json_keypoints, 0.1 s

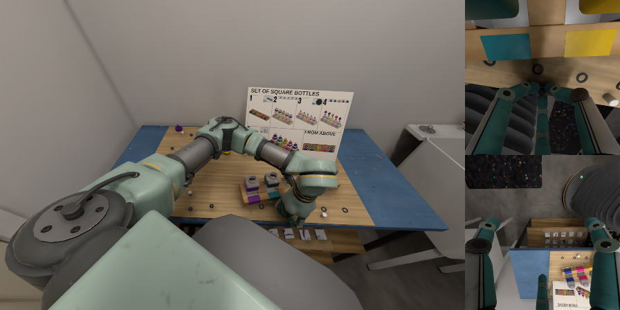R 334 -421 278, 0 0 -100, 0 100 0, 142, tips 0 -82 147, 71 41 147, -71 41 147. L 373 -10 25, -1 0 -100, 95 -32 -1, 11, tips 0 13 146, 13 -7 146, -11 -7 146. Base. Head 32 47. Camera 92 40 558, 57 37 -73, 54 -84 0
{"right": {"points": [334.4, -420.9, 398.2, 334.1, -501.7, 278.0, 334.4, -339.6, 278.4], "thumb": [0.0, -81.9, 146.7], "index": [70.7, 40.8, 146.7], "middle": [-70.7, 40.8, 146.7]}, "left": {"points": [374.1, -9.9, 144.7, 388.1, -14.8, 24.6, 358.9, -4.8, 24.7], "thumb": [0.0, 12.6, 146.1], "index": [12.7, -6.9, 146.0], "middle": [-11.4, -6.5, 146.0]}, "base": [0.0, 0.0, 0.000], "head": [0.565, 0.820]}

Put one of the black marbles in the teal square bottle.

{"right": {"points": [334.4, -420.8, 398.3, 334.1, -501.6, 278.1, 334.3, -339.5, 278.5]}, "left": {"points": [374.6, -9.9, 158.4, 383.4, -13.1, 38.4, 364.5, -6.6, 38.5], "thumb": [0.0, 2.7, 141.2], "index": [-0.3, 0.1, 139.0], "middle": [0.3, 0.4, 138.4]}, "base": [-0.1, 0.0, 0.000]}
